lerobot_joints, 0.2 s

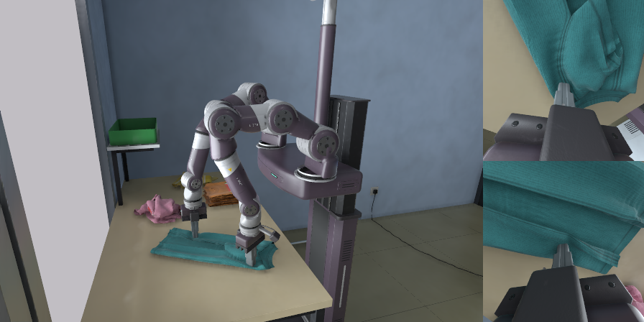R joints -20 43 55 62 -1 21 -68, 424 -60 16, -1 -1 -100, 100 -4 -1, 0. L joints -1 59 21 125 -12 -22 -45, 265 166 17, -5 -8 -100, -84 -54 9, 0. Torso joints 801. Base. Camera 531 972 639, -26 -92 -30, -96 28 0
{"right_j1.pos": -19.6, "right_j2.pos": 43.4, "right_j3.pos": 54.9, "right_j4.pos": 61.5, "right_j5.pos": -0.6, "right_j6.pos": 20.7, "right_j7.pos": -67.6, "right_grip.pos": 0, "left_j1.pos": -1.5, "left_j2.pos": 58.7, "left_j3.pos": 21.4, "left_j4.pos": 124.7, "left_j5.pos": -12.0, "left_j6.pos": -22.3, "left_j7.pos": -44.6, "left_grip.pos": 0, "t1.pos": 801.0, "forward.pos": 0.0, "left.pos": 0.0, "turn_left.pos": 0.0}

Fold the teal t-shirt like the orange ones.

{"right_j1.pos": -19.0, "right_j2.pos": 46.8, "right_j3.pos": 52.1, "right_j4.pos": 58.2, "right_j5.pos": 0.1, "right_j6.pos": 23.2, "right_j7.pos": -77.1, "right_grip.pos": 0, "left_j1.pos": -5.5, "left_j2.pos": 60.1, "left_j3.pos": 20.9, "left_j4.pos": 126.0, "left_j5.pos": -17.1, "left_j6.pos": -24.1, "left_j7.pos": -27.8, "left_grip.pos": 0, "t1.pos": 800.4, "forward.pos": 0.1, "left.pos": 0.0, "turn_left.pos": 0.0}
